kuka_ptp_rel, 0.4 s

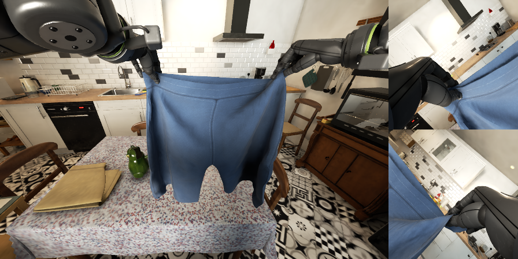R joints 109 69 -57 110 -90 61 -162, 489 -237 521, 59 27 -76, 64 42 64, 0, tips 12 38 105, 19 45 106, 2 43 107, -11 38 102, -23 40 91. L joints 146 39 -97 111 75 -69 75, 489 69 521, 55 -15 -82, -82 8 -56, 0, tips 13 -33 104, 18 -41 105, 3 -43 106, -11 -38 102, -23 -40 92. Torso joints 665. Base. Head -3 29. Camera 144 -5 562, 88 -4 -48, -5 -100 0

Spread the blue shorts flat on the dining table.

R: PTP_REL {A1 0.48, A2 0.64, A3 0.46, A4 0.90, A5 0.36, A6 0.41, A7 0.46}
L: PTP_REL {A1 0.78, A2 0.24, A3 0.41, A4 0.83, A5 0.40, A6 -0.66, A7 0.41}
SET_base({forward -17.6, left -1.5, turn_left 0.05})
